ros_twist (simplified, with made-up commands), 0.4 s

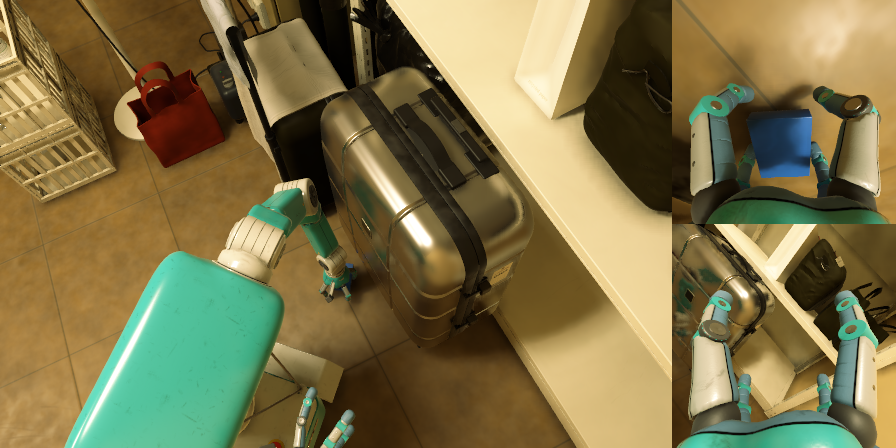R 403 21 833, 32 95 -7, 95 -32 -5, 126, tips 0 -73 123, 72 0 123, 0 72 123, -72 0 123. L 136 471 32, 1 -5 -100, -60 -80 4, 89, tips 0 48 123, 49 0 123, 0 -55 123, -50 0 123. Camera 512 -45 1724, -24 38 -89, 93 34 -11

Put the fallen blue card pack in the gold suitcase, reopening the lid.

right_twist: {linear: {x: 0.000, y: 0.000, z: 0.000}, angular: {x: 0.00, y: 0.00, z: 0.00}}
right_gripper: {position: 0.126}
right_thumb: {thumb_x: 0.000, thumb_y: 0.000, thumb_z: 0.000}
right_index: {index_x: 0.000, index_y: 0.000, index_z: 0.000}
right_middle: {middle_x: 0.000, middle_y: 0.000, middle_z: 0.000}
right_ring: {ring_x: 0.000, ring_y: 0.000, ring_z: 0.000}
left_twist: {linear: {x: 0.007, y: -0.077, z: 0.141}, angular: {x: -0.11, y: 0.01, z: -0.14}}
left_gripper: {position: 0.074}
left_thumb: {thumb_x: 0.000, thumb_y: 0.000, thumb_z: 0.000}
left_index: {index_x: 0.000, index_y: 0.000, index_z: 0.000}
left_middle: {middle_x: 0.000, middle_y: 0.010, middle_z: -0.003}
left_ring: {ring_x: 0.003, ring_y: 0.000, ring_z: -0.002}
